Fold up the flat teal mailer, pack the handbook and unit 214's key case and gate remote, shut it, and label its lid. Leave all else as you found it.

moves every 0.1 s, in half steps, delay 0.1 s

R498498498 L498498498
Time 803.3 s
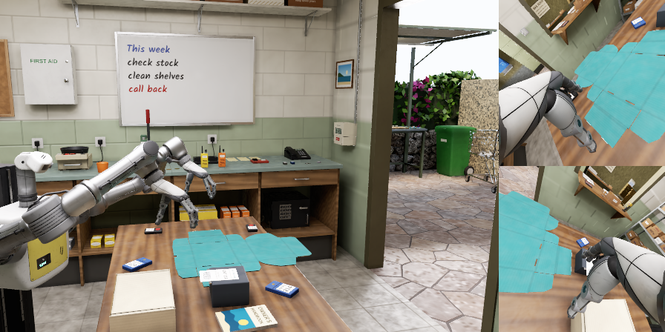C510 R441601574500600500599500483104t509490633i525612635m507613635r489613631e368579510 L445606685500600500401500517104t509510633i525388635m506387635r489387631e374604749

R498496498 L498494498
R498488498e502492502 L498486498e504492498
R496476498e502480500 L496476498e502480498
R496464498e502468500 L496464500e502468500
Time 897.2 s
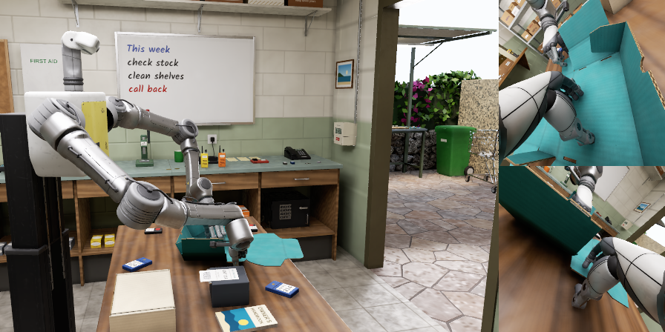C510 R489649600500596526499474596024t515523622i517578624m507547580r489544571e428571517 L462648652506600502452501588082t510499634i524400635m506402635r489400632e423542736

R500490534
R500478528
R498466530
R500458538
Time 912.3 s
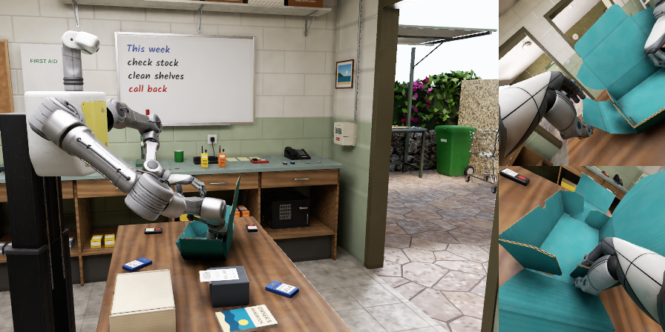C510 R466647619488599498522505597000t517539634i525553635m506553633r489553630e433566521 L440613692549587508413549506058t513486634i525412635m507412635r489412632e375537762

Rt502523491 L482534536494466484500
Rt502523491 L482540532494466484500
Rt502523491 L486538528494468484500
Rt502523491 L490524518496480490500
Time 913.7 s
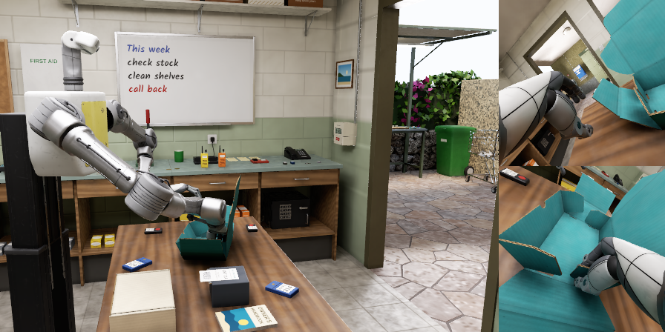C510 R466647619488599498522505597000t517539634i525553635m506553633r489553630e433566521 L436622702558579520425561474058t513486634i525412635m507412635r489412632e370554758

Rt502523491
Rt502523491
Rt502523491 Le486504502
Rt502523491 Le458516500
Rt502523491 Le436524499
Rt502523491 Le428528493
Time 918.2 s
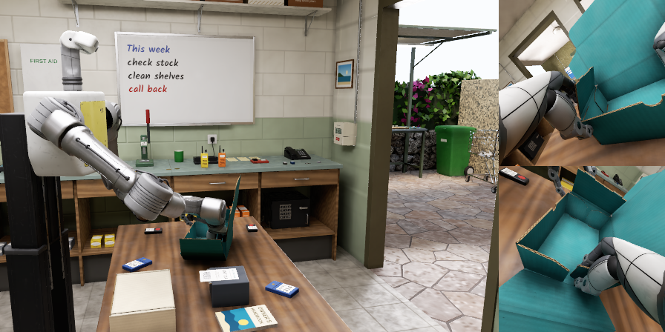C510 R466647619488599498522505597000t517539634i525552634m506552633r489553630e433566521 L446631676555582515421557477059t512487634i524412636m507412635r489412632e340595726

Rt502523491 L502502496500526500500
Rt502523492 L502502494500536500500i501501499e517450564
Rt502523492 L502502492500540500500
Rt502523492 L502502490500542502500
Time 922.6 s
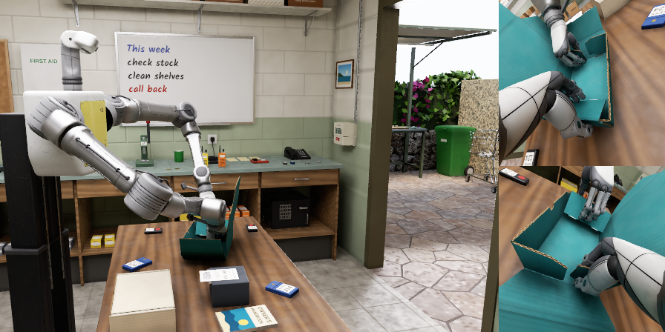C510 R466647619488599498522504597000t517539634i525552634m506552633r489553630e433566522 L455638671497600506455493589058t513485634i525412636m507411635r490409631e422523742

Rt502523492 Lm499500500r497503501
Rt502523492 L508510508500506502500t501496500i500504500r498501500
Rt502523492 L518510510498518502500i500505500r499500500
Rt502523491 L524510512496528502500t501496500i500505500m501500500
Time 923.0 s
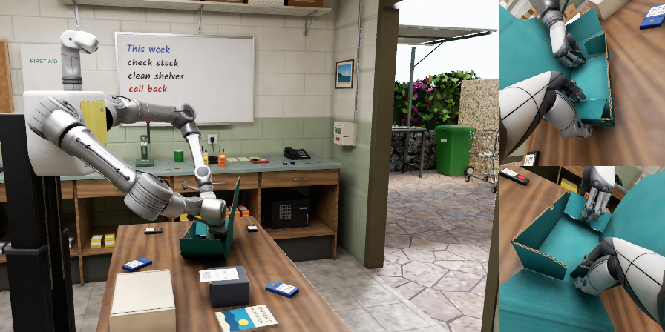C510 R466647619488599498522505597000t517539634i525552634m506553633r489553630e433566522 L456638671498600506459493591056t513484634i525414636m506410635r489408631e420524743

Rt502523491 L526508514496530500500t501496500i500506500
Rt502523492 L524508514496530500500i500506500m499500500
Rt502523492 L524508512496532500500t501497500i500501500m499500500
Rt502523492 L526506512496532498500t500497500
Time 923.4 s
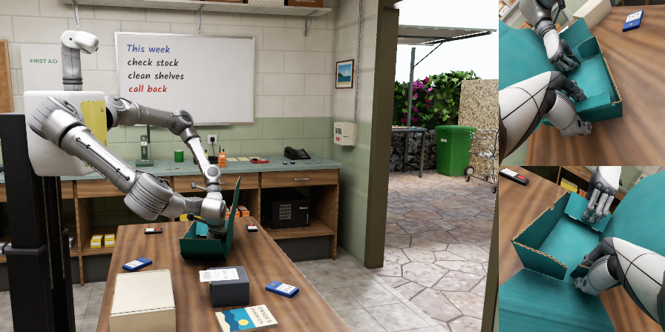C510 R466647619488599498522504597000t517539634i525552634m506553633r489553630e433566521 L461639673499600503481497598052t514480634i526416636m507408635r489408631e417531744

Rt502523491 L528506512496532498500
Rt502523491 L522506510496524500500t500497500i498502499
R488540494t502523491 Li498501499
Rt502523492 Lt500498500i498500499
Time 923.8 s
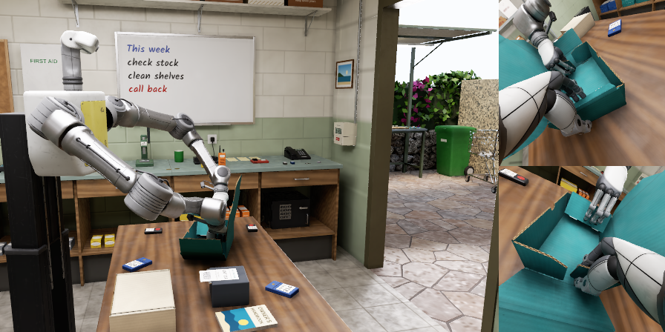C510 R466647619488599498522504597000t517539634i525552634m506552633r489553630e433566521 L465639675499600499501501600052t514477634i526411636m507408635r489409631e418536742

Rt502523492 Lt500498500
Rt502523492 Lt500498500i499501500
Rt502523492 Lt500498500m499500500
Rt502523492 Lt500498500i499501500
Rt502523491
Rt502523491 Lt500498500
Rt502523491
Rt502523492
Rt502523492 Lt500499500
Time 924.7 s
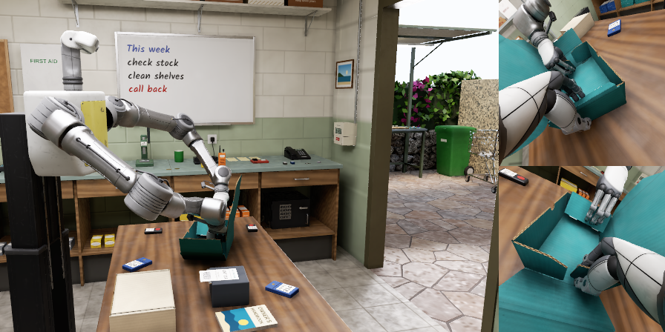C510 R466647619488599498522504597000t517539634i525552634m506552633r489553630e433566521 L465639675499600500501500600048t515472634i525409635m506406635r489409631e418536742

Rt502523492 Lt500499500
Rt502523492 Lt500499500
Rt502523491 Lt500499500
Rt502523491 Lt500499500
Rt502523491 L502506502
Rt502523492 L502510502t500499500
Rt502523492 L502512502
Rt502523492 L500512504t500499500
Rt502523492 L500512504t500496499i500505500m500502500r500501500
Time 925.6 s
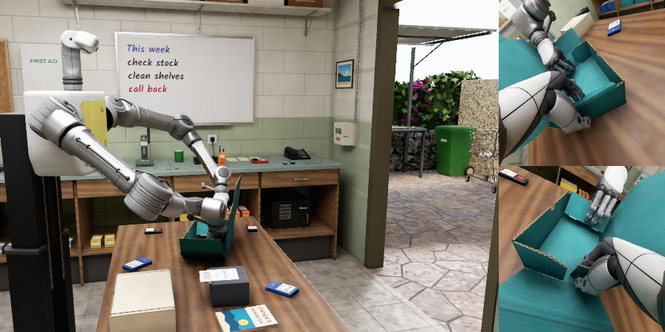C510 R466647619488599498522504597000t517539634i525552634m506552633r489553630e433566521 L465639675499600499501501600046t515470634i525409635m506406635r489409631e418537742

Rt502523491 L500514504502500500500t500497499
Rt502523491 L500516504t500497499
Rt502523491 L500516506t499499499
Rt502523492 L500516506t499500500r500501500
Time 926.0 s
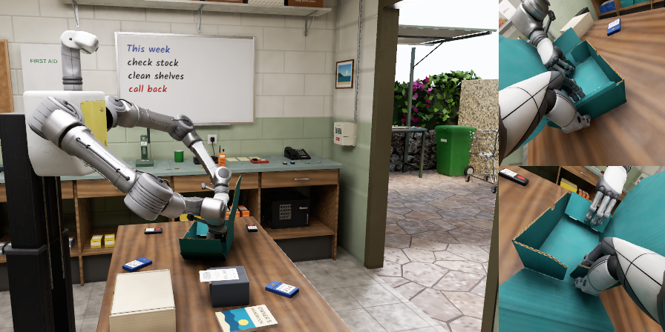C510 R466647619488599498522504597000t517539634i525552634m506553633r489553630e433566522 L465640675500600499501501600042t516467633i525410635m506407635r489409631e418537742

Rt502523492 Lt499500500
Rt502523492 Lt499500500
Rt502523491 Lt499500500
Rt502523491 Lt499500500
Rt502523491 Lt499500500
Rt502523492 Lt499500500
Rt502523492 Lt499500500
Rt502523492 Lt499500500
Rt502523491 Lt499500500
Rt502523491 Lt499500500
Rt502523491 Lt499500500
Rt502523492 Lt499499500
Rt502523492 Lt499499500
Rt502523492 L498514504t499500500
Rt502523491 L498514500t499500500
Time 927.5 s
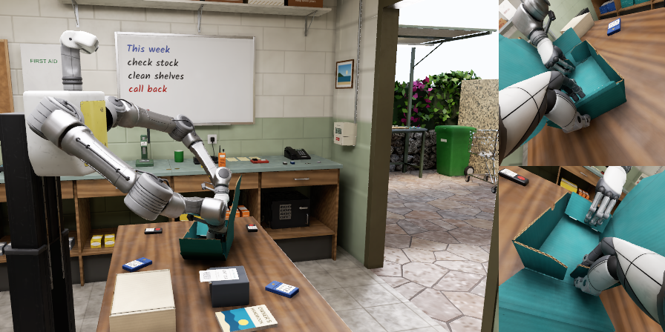C510 R466647619488599498522504597000t517539634i525552634m506553633r489553630e433566522 L465640675500600499501501600042t516466633i526410635m506407635r489409631e418538742

Rt502523491 Lt499500500
Rt502523491 L500514500t499500500
Rt502523492 Lt499500500i499503501r500501500
Rt502523492 Lt499500500
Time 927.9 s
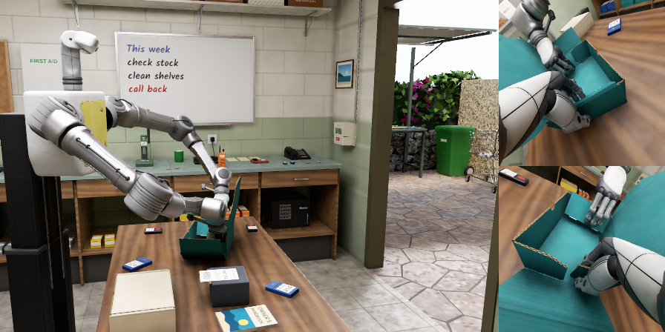C510 R466647619488599498522504597000t517539634i525552634m506552633r489553630e433566522 L466641674500600499501501600042t516467633i526411635m506407635r489410631e418538742

Rt502523492 L498512502
Rt502523492
Rt502523491 Lt499499499
Rt502523491 Lt499499499
Rt502523491 Lt499499499
Rt502523492 Lt499499500
Rt502523492 Lt499499500
Rt502523492 Lt499499500
Rt502523492 L498512500t499499500
Rt502523491 L498512498t499499500
Rt502523491 Lt499499500
Rt502523491 Lt500498499
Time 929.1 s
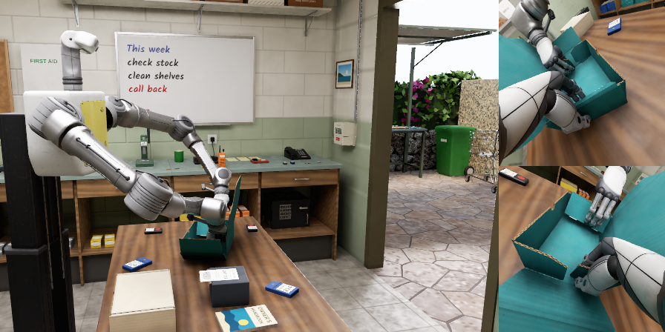C510 R466647619488599498522504597000t517539634i525552634m506553633r489553630e433566522 L465641674500600499501501600043t516468633i525411635m506408635r489410631e418538741

Rt502523492 Lt500498499
Rt502523492 Lt500498499
Rt502523492 Lt500498500
Rt502523492 Lt500498500
Rt502523491 Lt500498500
Rt502523491
Rt502523491
Rt502523492
Rt502523492 L500510500
Rt502523492
Rt502523492 L498510498i500502500
Rt502523491 Lr499500501
Rt502523491 Lt500497499
Rt502523491 Lt500497499r500501500
Rt502523492 Lt500497499
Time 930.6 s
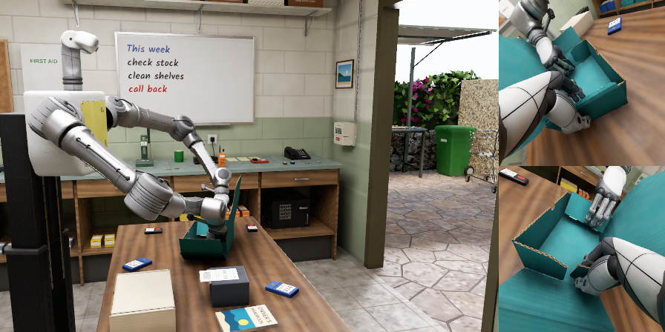C510 R466647619488599498522504597000t517539634i525552634m506553633r489553630e433566521 L465641674500600500501500600043t515469633i525411635m506408635r489410631e419538741

Rt502523492 Lt500497499
Rt502523492
Rt502523492
Rt502523492
Rt502523491
R488538494496500506500t501512497i498495498m500498500r500499500
R486532494494500496500t500499500i500499500m500499500r500499500
R484528494494500488500i500501500m500501500r500501500
R484522494496500484500
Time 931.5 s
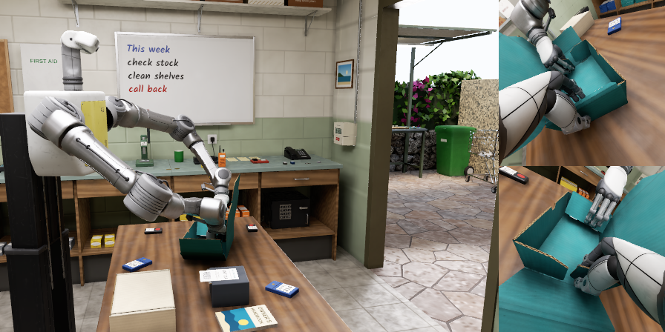C510 R466647619491600497522505597000t517538634i525552634m506553633r489553630e432567521 L465641674499600500501500600043t515469633i525411635m506408635r489410631e419538741

R482504492500508486500t500500499i501503500m500502500r500502500 L498508500t500498500
R478474492504522490500t500499500r500502500 Lt500498500
R480444496508532492500t499495500i501507500m500506500r500505500 Lt500498500
R482428500512536492500t499492501i500514501m500513501r500513501 Lt500498500
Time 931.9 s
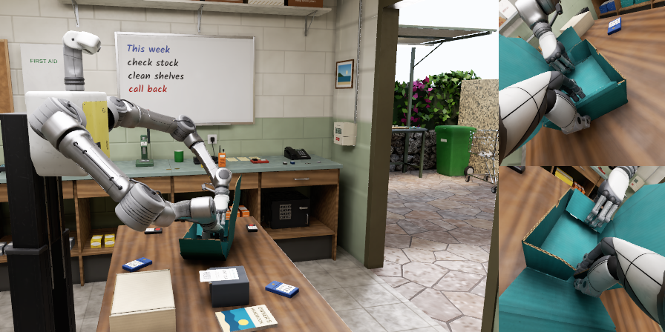C510 R464646619501600497530503595003t516536634i525554634m506555633r489556631e425574516 L466641674499600499501501600043t516469633i525411635m506408635r489410631e418538742

R480432506512538494500t498488500i500517501m500516501r500517500
R478442514510538494500i499514501m500513502r500515500
R474454526510536492500t499497500r500507500
R468466538512536492500t500502500
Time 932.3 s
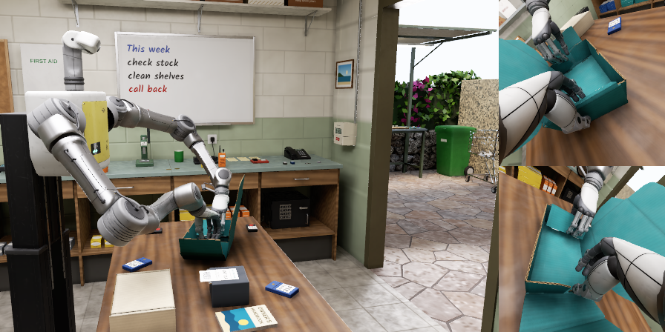C510 R461631620506600504554493584030t514524634i525571635m506571635r489573631e415583514 L466641674499600500501500600043t515469633i525411635m506408635r489410631e418538742

R463478550512536492500t501504500m500501500
R461486558510536492500e447566577
R457490564510536492500e447562587
R457492564510536494500e443556593
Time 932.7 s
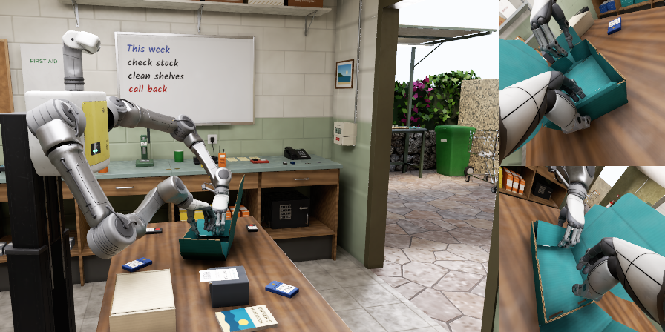C510 R454626630513599510573484567030t515527634i525574635m506573635r489575631e404596525 L466641674499600500501500600043t515469633i525411635m506408635r489410631e418538741

R457492564510536494500e439548597
R457492564510536492500e439538597
R457492564512536492500e441530597
R457492564512536492500e445520597
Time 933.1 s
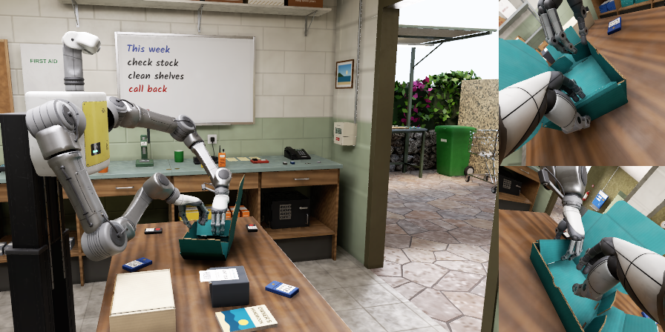C510 R446624643520597513587476544030t515527634i525574635m506573635r489575631e391607544 L466641674499600500501500600043t515469633i525411635m506408635r489410631e419538741

R457492564510536492500e461510592
R459490564510536494500e491494586
R469492550508528494500e507490562
R484496524504514496500e508492532
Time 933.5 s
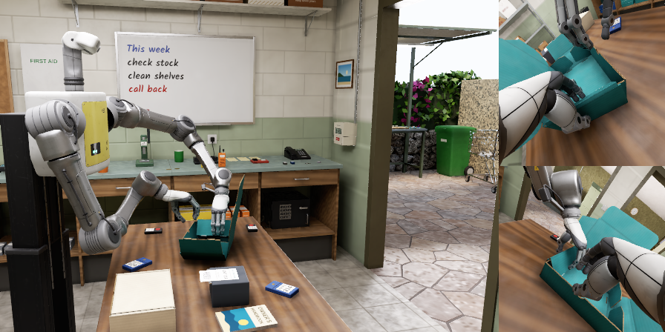C510 R437622657529595514594469517030t515527634i525574635m506573635r489575631e383609563 L466641674499600500501500600043t515469633i525411635m506408635r489410631e419538741

hold
hold
hold
hold
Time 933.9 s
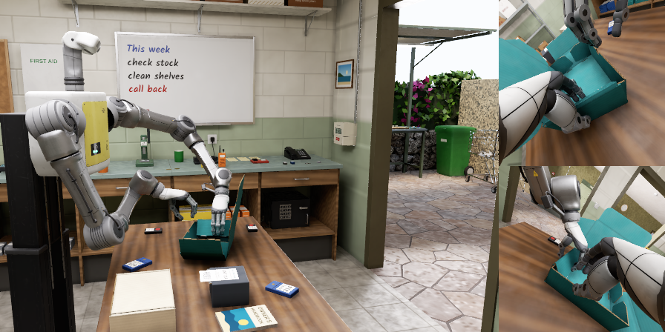C510 R435621660532594514594467510030t515527634i525574635m506573635r489575631e383608567 L466641674499600500501500600043t515469633i525411635m506408635r489410631e419538741

R498498498
hold
hold
hold
R498500498t500503500i500505501m500501500
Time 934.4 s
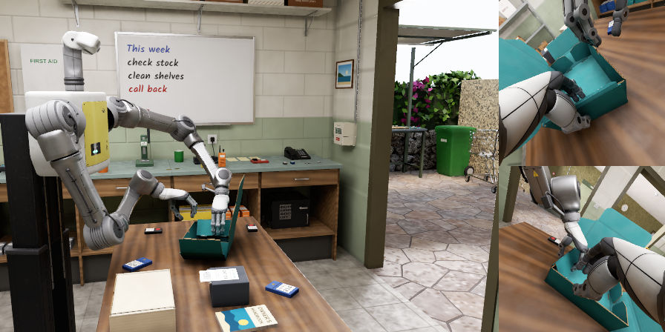C510 R435621660531594514594467511030t515527634i525574635m506573635r489575631e383608567 L466641674499600500501500600043t515469633i525411635m506408635r489410631e419538741

Rt503516500i502524500m500514504r500505501
Rt508544491i503554490m500543503r498526502
Rt513564476i503564478m499575487r495557492
Rt513561466i502550475m498571475r493570476
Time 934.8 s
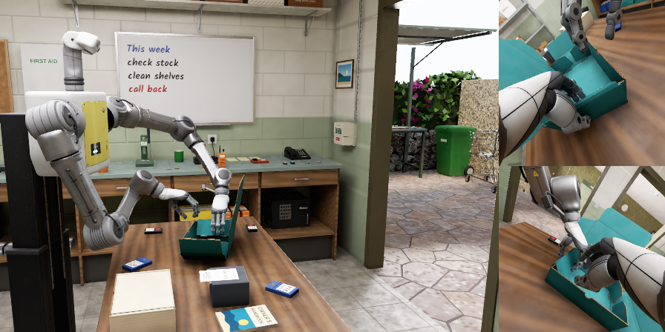C510 R435621660531594514594467511037t520555631i527613632m507603640r488591634e383608567 L466641674499600500501500600043t515469633i525411635m506408635r489410631e419538741

Rt508536475i501529478m498543477r495549477
Rt503512490m499516487r497521485
Ri499501499m500502498
Rt499494502i493476520m499478514r500491507
